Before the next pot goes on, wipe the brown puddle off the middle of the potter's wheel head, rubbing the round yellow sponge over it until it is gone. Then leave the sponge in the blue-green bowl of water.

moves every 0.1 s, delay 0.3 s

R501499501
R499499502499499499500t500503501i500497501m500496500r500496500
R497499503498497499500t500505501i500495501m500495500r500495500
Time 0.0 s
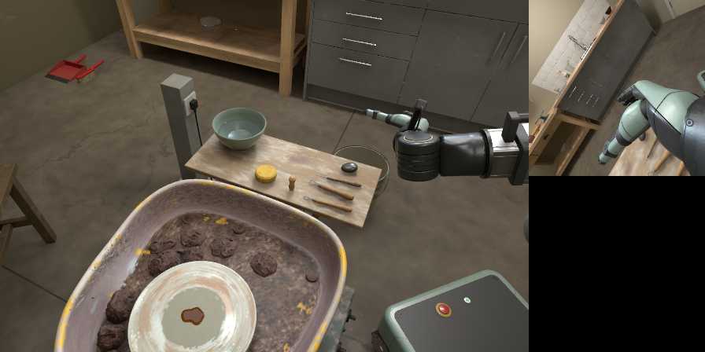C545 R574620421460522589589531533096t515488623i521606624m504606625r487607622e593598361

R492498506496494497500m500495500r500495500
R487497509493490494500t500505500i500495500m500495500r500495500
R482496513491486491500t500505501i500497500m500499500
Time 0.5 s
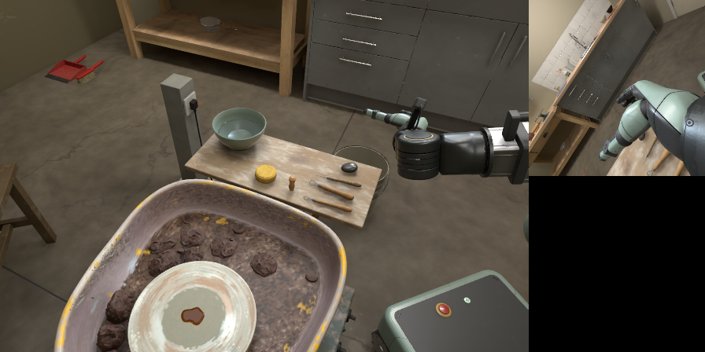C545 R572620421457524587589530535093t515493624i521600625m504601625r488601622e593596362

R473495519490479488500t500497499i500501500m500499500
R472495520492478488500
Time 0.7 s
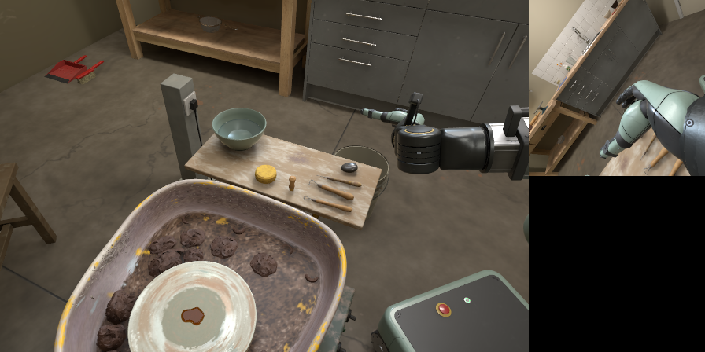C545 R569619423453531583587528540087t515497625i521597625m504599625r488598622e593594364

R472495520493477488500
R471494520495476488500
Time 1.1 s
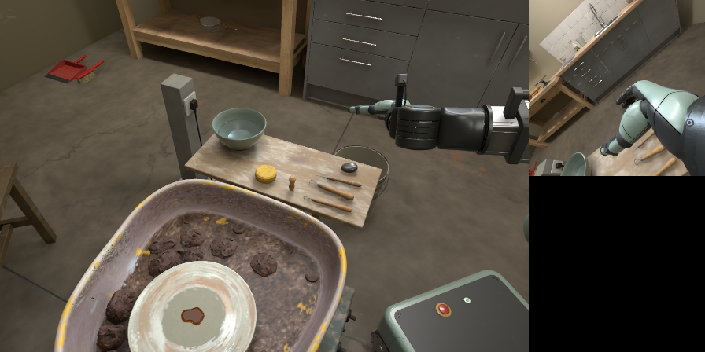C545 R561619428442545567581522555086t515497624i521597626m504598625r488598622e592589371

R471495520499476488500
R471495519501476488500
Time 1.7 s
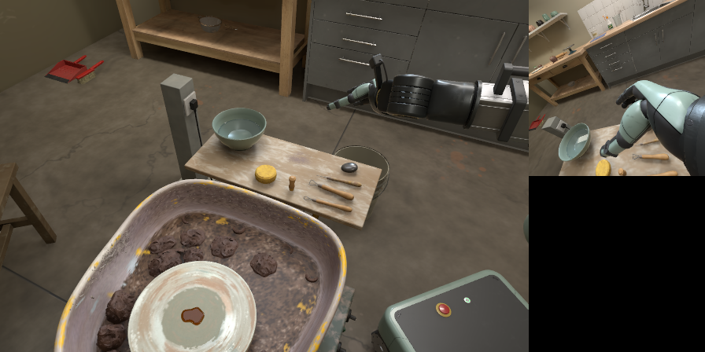C545 R547618435432560541559511580087t515496624i521597626m504598625r488598622e590585382

R470496519508476490500
R470496519509476491500
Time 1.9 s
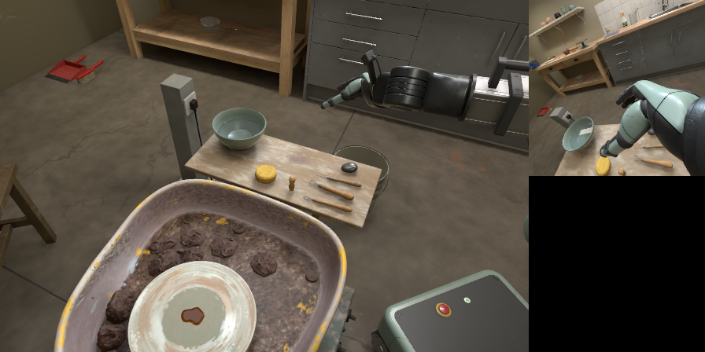C545 R543617437431563536551508586087t515496624i521597626m504598625r488598622e589584384

R470496518510477491500
R472496518511478492500
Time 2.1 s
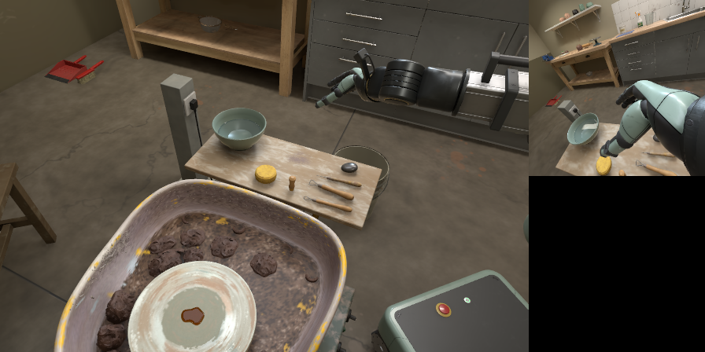C545 R538617440430566527538502593087t515496624i521597626m504598625r488598622e587584390

R474497517512480492500
R478497514510483494500
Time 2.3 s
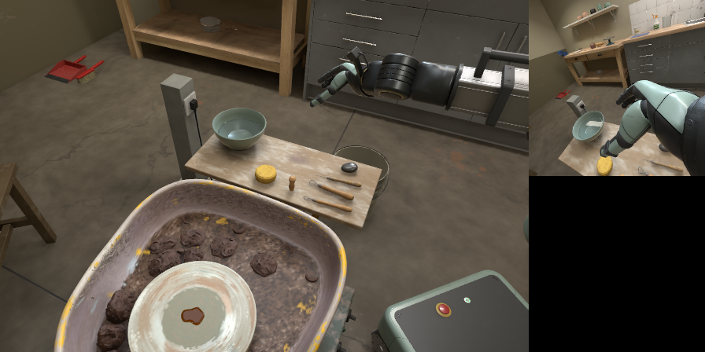C545 R533616442431569522526496597087t515496624i521597626m504598625r488598622e585584394

R483498511508487496500
R489498507505492498500
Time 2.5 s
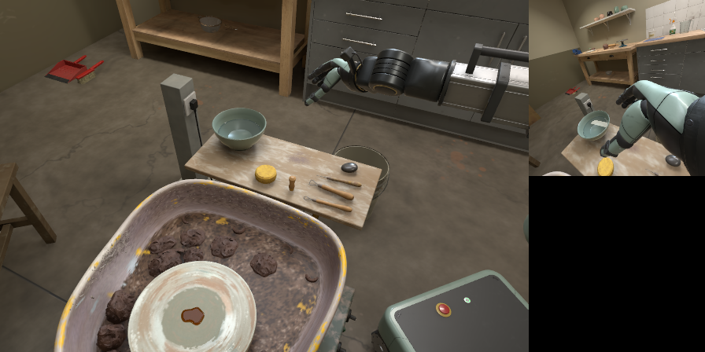C545 R529616445432571518514489598087t515496624i521597626m504598625r488598622e583584397

R494499504503495499500
R498499502
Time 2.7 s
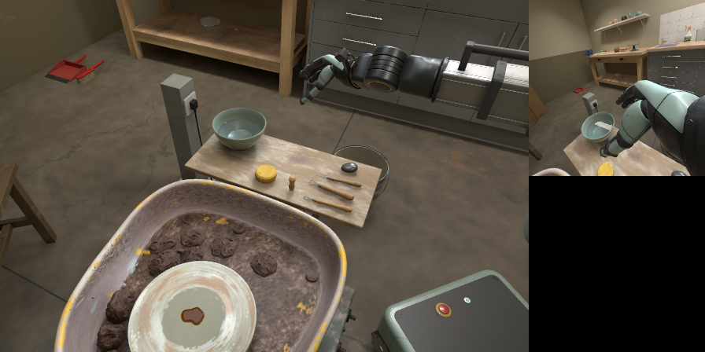C545 R525616447433572515505483598087t515496624i521597626m504598625r488598622e582585400

hold
hold
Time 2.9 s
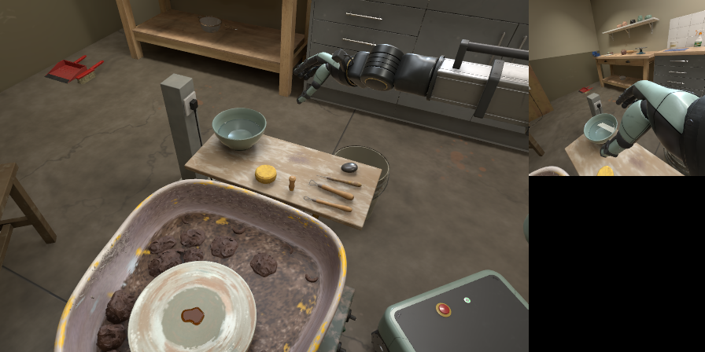C545 R524616448433573514501481598087t515496624i521597626m504598625r488598622e582585401

hold
hold
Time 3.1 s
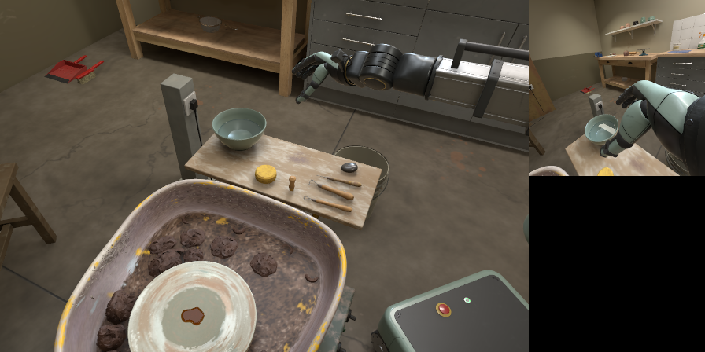C545 R523616448433573514499480598087t515496624i521597626m504598625r488598622e581585402

hold
hold
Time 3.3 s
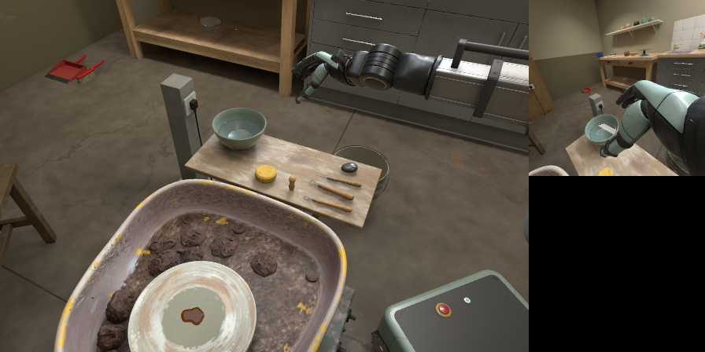C545 R523616448433573514499480598087t515496624i521597626m504598625r488598622e582585402

R501499501
hold
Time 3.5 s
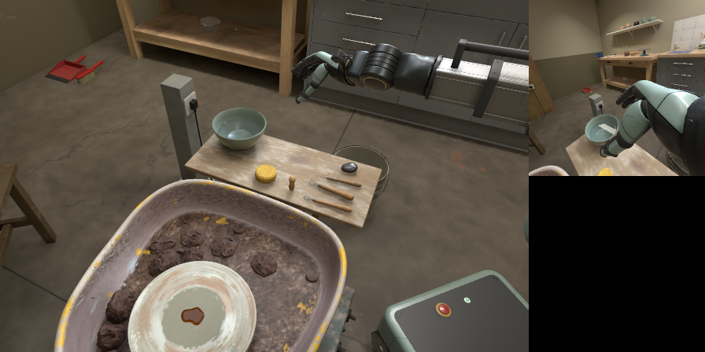C545 R523616448433573514499480598087t515496624i521597626m504598625r488598622e582585402

hold
hold
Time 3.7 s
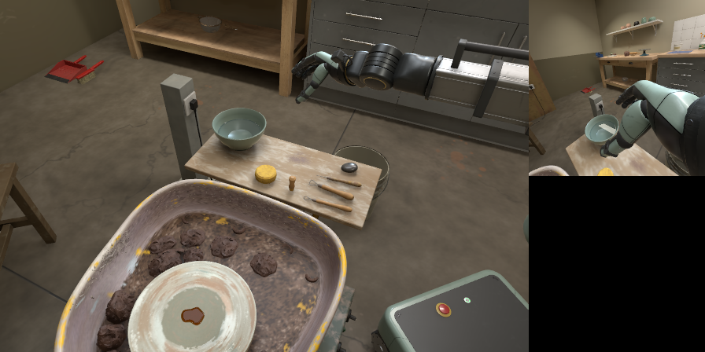C545 R523616448433573514499480598087t515496624i521597626m504598625r488598622e582585402

R501502501e500503500
R501507501e500508500
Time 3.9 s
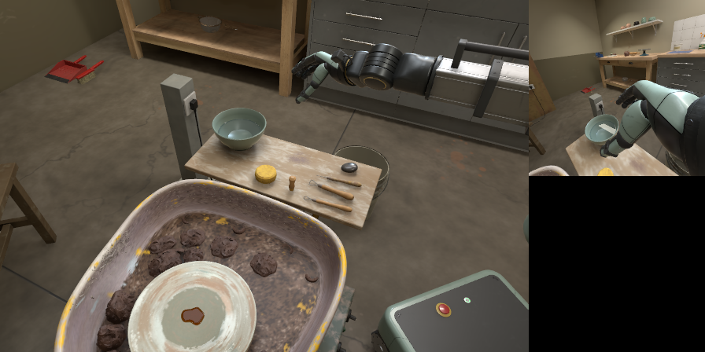C545 R523616448433573514499480598087t515496624i521597626m504598625r488598622e582585402

R501514501e500515500
R501521501e500521500
